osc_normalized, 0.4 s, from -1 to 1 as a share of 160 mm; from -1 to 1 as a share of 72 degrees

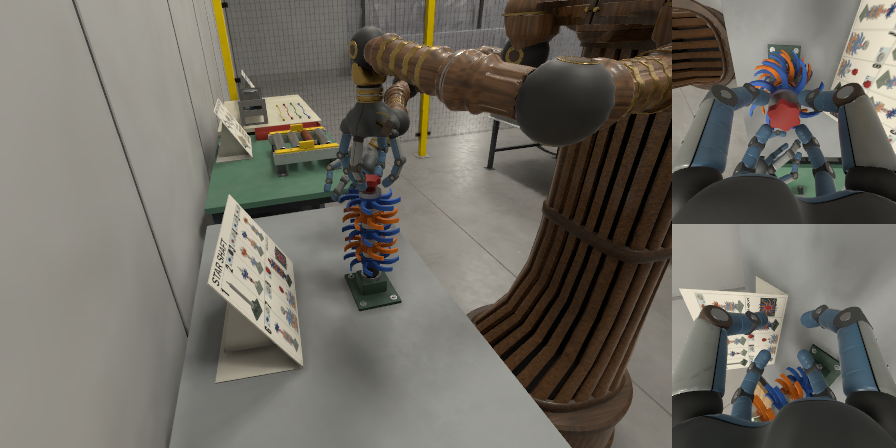R 681 -206 200, 69 13 -71, -63 60 -50, 69, tips 0 -44 179, 45 0 179, 0 45 178, -45 0 178. L 647 18 341, 1 1 -100, 67 74 1, 61, tips 0 41 179, 41 0 179, 0 -40 179, -41 0 179. Base. Camera 882 818 669, -16 -87 -48, -98 21 -6

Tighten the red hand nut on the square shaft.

[0.000, 0.000, 0.000, 0.000, 0.000, 0.000, 0.29, 0.000, 0.000, 0.000, 0.000, 0.000, 0.000, 0.000, 0.000, 0.000, 0.000, 0.000, 0.000, 0.001, 0.000, 0.000, -0.003, -0.002, 0.568, 0.37, 0.000, 0.000, 0.000, 0.000, 0.000, 0.000, 0.000, 0.000, 0.000, 0.000, 0.000, 0.000, 0.000, 0.000, 0.000]
